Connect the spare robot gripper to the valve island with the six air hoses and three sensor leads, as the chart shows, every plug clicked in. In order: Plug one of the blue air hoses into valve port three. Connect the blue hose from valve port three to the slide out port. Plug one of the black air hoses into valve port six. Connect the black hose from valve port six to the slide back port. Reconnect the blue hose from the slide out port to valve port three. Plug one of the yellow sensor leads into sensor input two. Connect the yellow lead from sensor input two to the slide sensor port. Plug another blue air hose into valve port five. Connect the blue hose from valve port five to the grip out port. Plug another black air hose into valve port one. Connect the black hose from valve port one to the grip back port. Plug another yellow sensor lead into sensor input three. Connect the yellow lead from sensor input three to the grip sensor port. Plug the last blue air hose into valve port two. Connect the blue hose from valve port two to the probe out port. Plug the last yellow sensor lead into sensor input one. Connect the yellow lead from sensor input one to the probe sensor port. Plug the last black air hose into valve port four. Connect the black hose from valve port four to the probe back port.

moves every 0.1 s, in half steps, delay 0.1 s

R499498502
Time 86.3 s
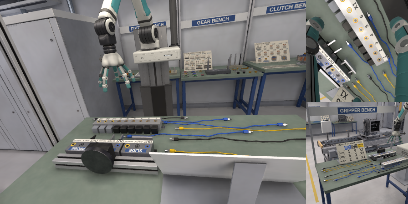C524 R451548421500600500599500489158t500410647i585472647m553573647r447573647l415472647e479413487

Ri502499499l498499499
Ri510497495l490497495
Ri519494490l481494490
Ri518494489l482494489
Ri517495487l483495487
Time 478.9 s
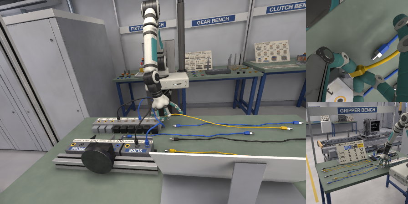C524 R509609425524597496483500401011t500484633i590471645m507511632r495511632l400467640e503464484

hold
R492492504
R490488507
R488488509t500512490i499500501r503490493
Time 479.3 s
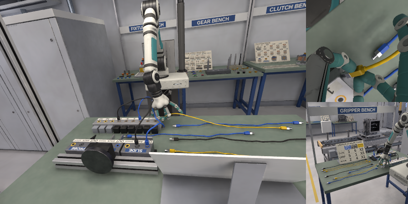C524 R509608425524597496483500401012t500484633i590471645m508511632r496512632l400467640e502463486

R487488508
R487490508
R488492506r501489494
hold
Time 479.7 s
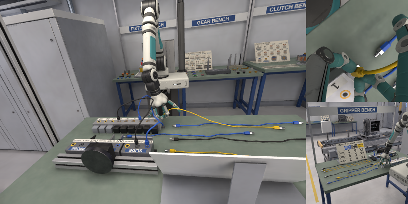C524 R507606427524597496483500401011t500485633i589471645m508510632r496512632l400467640e502462488

hold
Rr500488493
hold
hold
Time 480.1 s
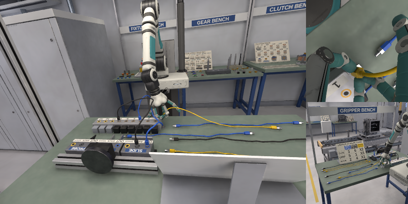C524 R507606426524597496483500401011t500485633i589471646m508509632r496512632l400467640e502462488

R500496503
R503494502
R508486509
R514478515
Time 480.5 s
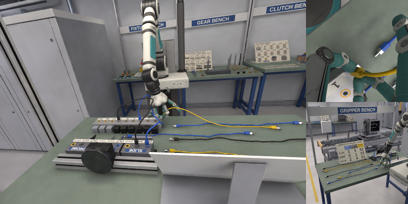C524 R508605427524597496483500401011t500484633i589471646m507510632r494511632l400467640e503462489

R518468526t500513490m495492493r504490493
R521462536
R520458543
R516462542
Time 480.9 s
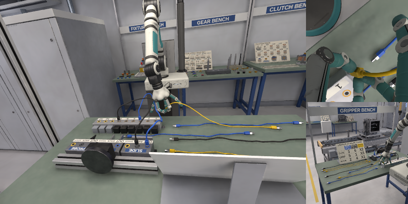C524 R513596435523597496483500401011t500484633i589471646m507510632r495511632l400467640e506458501

R511472536
R506484525
R502492511
hold
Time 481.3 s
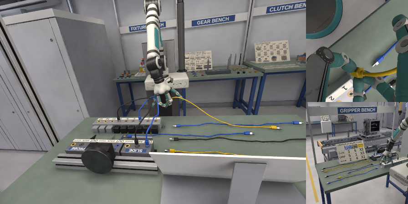C524 R514593439523597496483500401011t500484633i589471646m507510632r495511632l400467640e507456509

hold
hold
hold
R508498499
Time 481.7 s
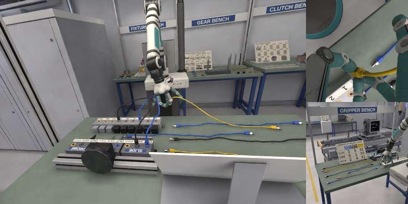C524 R514593439524597496483500401011t500484633i589471646m507510632r495511632l400467640e507456508

R522498494
R541498486
R556500479
R562498477
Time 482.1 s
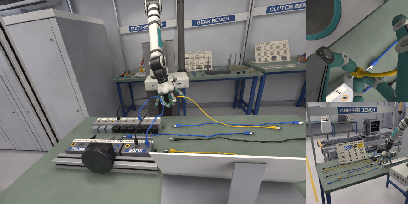C524 R522593436523597496483500401011t500484633i589471646m507510632r495511632l400467640e508456506

R560498480
R546498485
R527498491
R511498496
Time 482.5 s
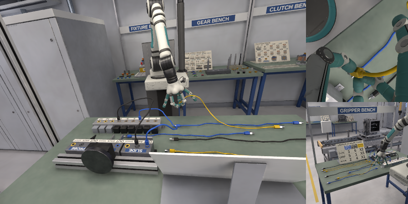C524 R533593432523597496483500401011t500484633i589471646m507510632r495511632l400467640e510457503

hold
R499498502
hold
hold
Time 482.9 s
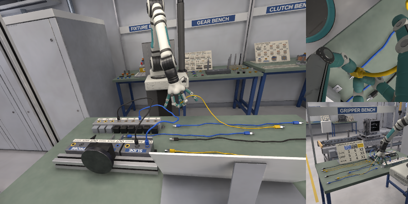C524 R533593432524597496483500401011t500484633i589471646m507510632r495511632l400467640e511457503

hold
hold
hold
hold
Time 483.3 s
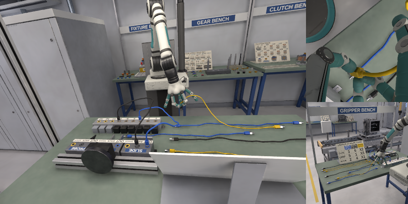C524 R533593432524597496483500401011t500484633i589471646m507510632r495511632l400467640e511457503

hold
hold
hold
R488496509
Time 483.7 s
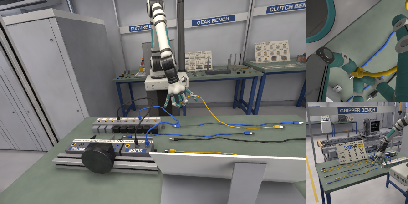C524 R533593432524597496483500401011t500484633i589471646m507510632r495511632l400467640e511457503

R478496516
R461494528
R445492539
R429490541498502499500
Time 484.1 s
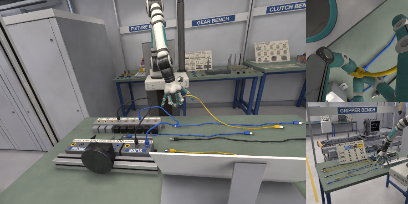C524 R526592437524597496483500401011t500484633i589471646m507510632r495511632l400467640e509456508

R418492538498506499500
R410494530500508497500
R404496520500508497500
R401496515500508497500
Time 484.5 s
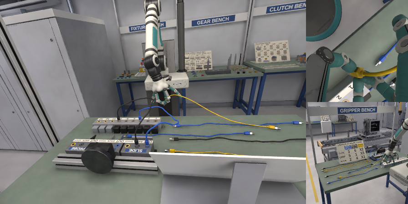C524 R507591443526596493478499402011t500484633i589471646m507510632r495511632l400467640e506455514

R401498515500510497500
R401498515500510497500
R402496514500510497500
R400496512498510499500
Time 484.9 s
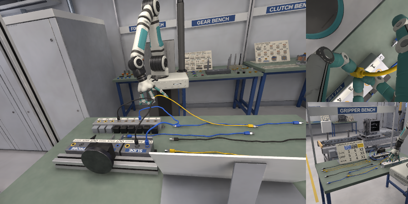C524 R484590447529595490470499404011t500484633i589471646m507510632r495511632l400467640e502456513

R399498514498510499500
R401498515500510497500
R401498515500510497500
R402496514500510497500
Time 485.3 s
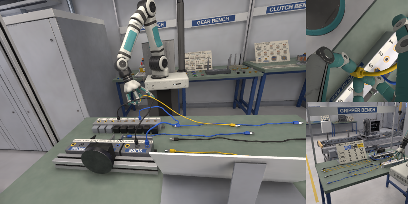C524 R466590450531594487464499407011t500484633i589471646m507510632r495511632l400467640e495457509

R402496514500510497500
R400498512500510497500
R400498512501512496500
R404496508498514493500
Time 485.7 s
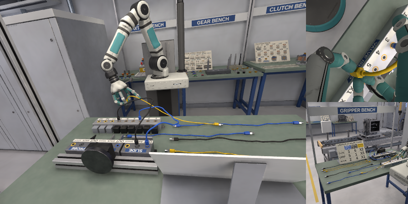C524 R444589452533593484457500410011t500484633i589471646m507510632r495511632l400467640e483460505

R407496500494518491500
R411498488491524488500
R414498478488528486500
R429502469489528484500
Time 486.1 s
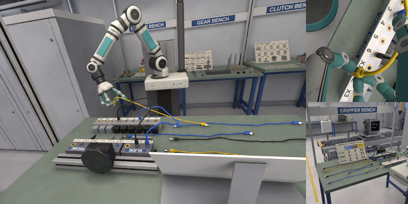C524 R425589450538588472443499418011t500484633i589471646m507510632r495511632l400467640e469466502

R446506459491522486500
R469514449493514492500
R488520443495508496500
R501524446
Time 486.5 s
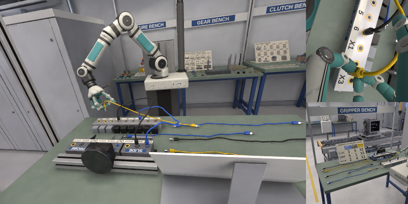C524 R417592439541584464433500425011t500484633i589471646m507510632r495511632l400467640e460473498

R505526454
R504526468
R503526482
R502518494
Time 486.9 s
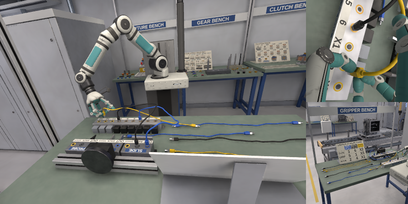C524 R417598431541584464433500426011t500485633i589471645m507510632r495511632l400467640e457477493

R502512501
hold
hold
R502498501
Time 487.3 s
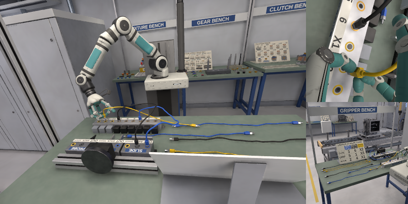C524 R417599431541584463433500426011t500485633i589471645m507510632r495511632l400467640e457478492

hold
hold
hold
R503498502
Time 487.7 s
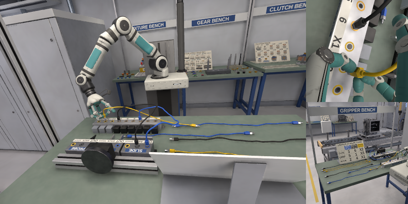C524 R417600431540584463433500426011t500485633i589471645m507510632r495511632l400467640e457478492

R506496502
hold
R502498501
hold
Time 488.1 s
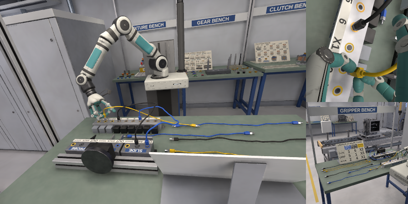C524 R418599431540584463433500426011t500485633i589471645m507510632r495511632l400467640e457478492

hold
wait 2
R501506506501500498500
R500514507505500496500
R499514504
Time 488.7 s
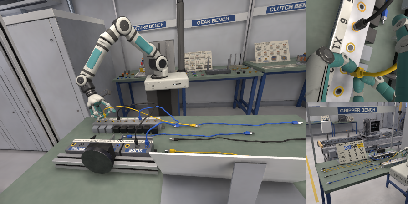C524 R417601432542584465433502426011t500485633i589471645m507510632r495511632l400467640e456479492

R500508503
R500504503
R499502504498500499500
R498500506
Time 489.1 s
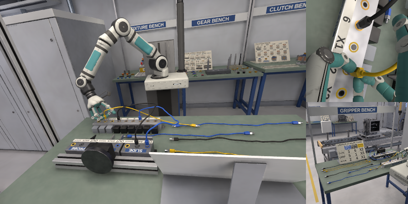C524 R417603432542584465433503426011t500485633i589471645m507510632r495512632l400467640e455480491

R498500506498500499500
R499502504
R499502504
R499502504502500504500
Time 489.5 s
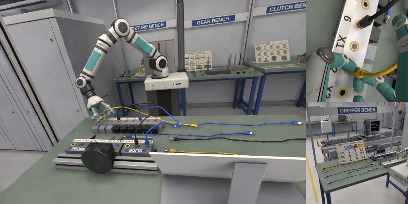C524 R417603432543583464433502426011t500485633i589471645m507510632r495512632l400467640e454481492

R496502505507500508500
R495502506512500511500
R497502508514500515500
R498502506516500519500
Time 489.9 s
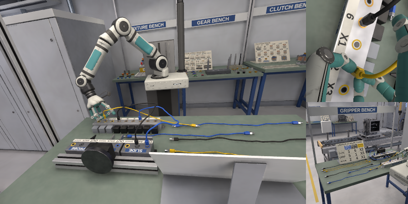C524 R416603433536588470433502426010t500485633i589471646m508510632r495510631l400467640e457479491

R499502504519500522500
R500500503520500523500
R502500501520500523500
R500498500514500515500
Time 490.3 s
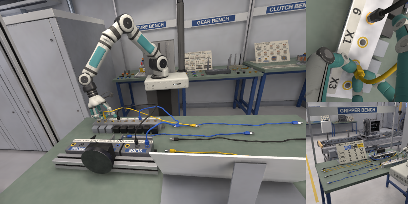C524 R415604434522596483433502426010t500485633i589471646m509510633r495509631l400467640e463475489

hold
hold
hold
hold
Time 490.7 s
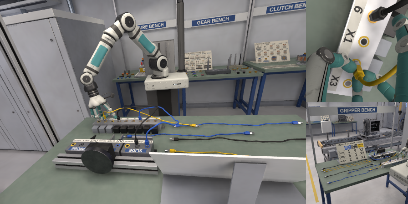C524 R415603434520597485433502426010t500485633i589471646m509510633r494509631l400467640e464475489

hold
R499500502504500498500t500514488i501500499m491490490r506491492
R497500500508500496500t500520482m488485485r509487487
R497504500506500495500m487485484r509486486
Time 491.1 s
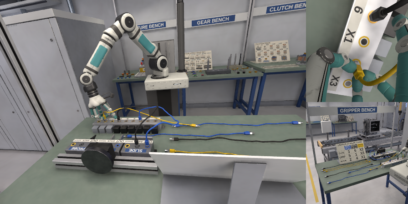C524 R415604434521597488433505426010t500485633i589471645m509510633r495509631l400467640e463476488

R499508502t500521481
R499512502500500500500r509486486
R499512502
R499514502
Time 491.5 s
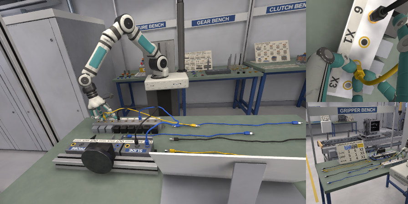C524 R415605434522597489433507426010t500485633i589471645m509510633r495509631l400467640e462477487

R499514502
R499516502
hold
R499512502
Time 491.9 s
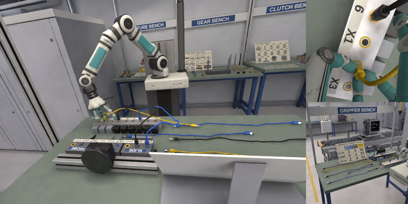C524 R415606434522597489433507426010t500485633i590471645m510510633r496508630l400467640e461477487

hold
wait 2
R499504502t500519483i502500499m488487486r506488489l499500499
R499500502t500512490i510497495m492492492r503494495l496499497
R499494502t500501497i518495489m499502498r496503501l492497494
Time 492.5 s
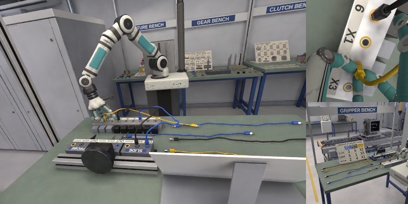C524 R415606434522597489433507426010t500485634i593470643m510510633r496508630l401468640e461477487

R498484503t500500499i515495490m499502500r495504503l491497493
R492466514500500503500t500496499i515496488m501505500r493508503
R485450526501500506500t500498500i513496488m501503500r497504502
R476442545500500507500t500496500i511497490m503505500r497504501l496499497
